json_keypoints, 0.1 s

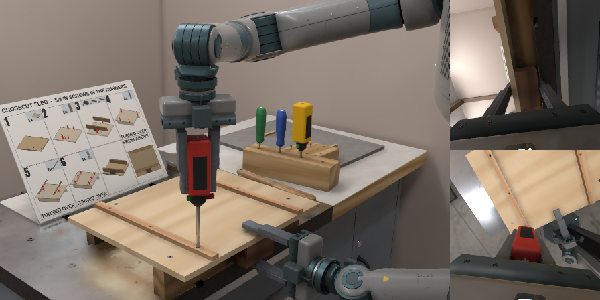R 547 84 211, 0 1 -100, -91 -42 0, 42. L 464 -28 43, 85 -53 0, 0 0 -100, 70. Base. Camera 310 1064 624, 18 -93 -32, -98 -19 1
{"right": {"points": [547.0, 83.0, 331.3, 574.6, 97.0, 211.4, 518.5, 71.3, 211.3]}, "left": {"points": [361.9, 35.2, 43.3, 464.0, -27.8, -1.6, 464.0, -27.9, 88.0]}, "base": [0.0, 0.0, 0.000]}

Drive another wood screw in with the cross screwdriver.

{"right": {"points": [546.3, 83.2, 330.9, 567.2, 98.4, 210.9, 523.9, 70.4, 210.9]}, "left": {"points": [362.1, 35.4, 43.3, 464.1, -27.7, -1.6, 464.2, -27.7, 88.0]}, "base": [-0.1, 0.0, 0.000]}
